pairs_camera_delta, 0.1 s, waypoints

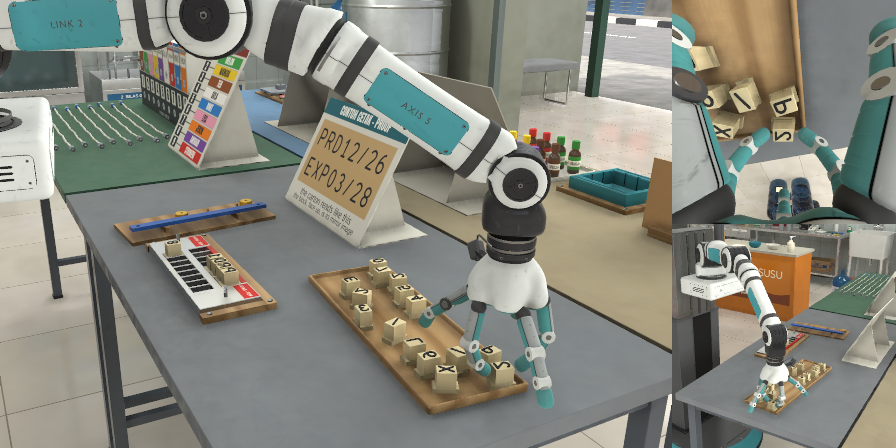R 216 179 958, 0 94 34, 76 23 -61, 158, tips 0 -119 127, 112 -36 129, 16 21 147, -69 95 130, -25 -8 147. Base. Camera 530, 0 -94 -34

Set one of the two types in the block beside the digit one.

position x=+0 y=+1 z=+0 rotation rx=+0.0 ry=-0.8 rz=-0.3 grip=-2 thumb thumb_x=+0 thumb_y=+0 thumb_z=+0 index index_x=+0 index_y=+0 index_z=+0 middle middle_x=-3 middle_y=-3 middle_z=+0 ring ring_x=+0 ring_y=+0 ring_z=+1 little little_x=+3 little_y=+2 little_z=+0 | base forward=+0 left=+0 turn_left=+0.0
